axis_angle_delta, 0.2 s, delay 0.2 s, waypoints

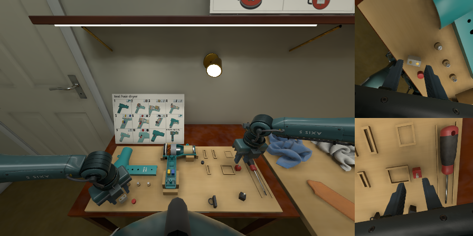R 419 -286 821, 0 0 -100, 8 -100 0, 32. L 289 216 789, 0 0 -100, 73 -69 0, 40. Base. Head 0 38. Camera 115 0 1296, 79 0 -61, 0 -100 0

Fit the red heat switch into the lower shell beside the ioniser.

right position: 0.0 -0.8 -1.8; rotation: 0.00 0.00 -1.00 2.5
left position: 0.0 0.0 0.0; rotation: 0.54 0.06 -0.84 0.3
base: 0.0 0.0 0.0
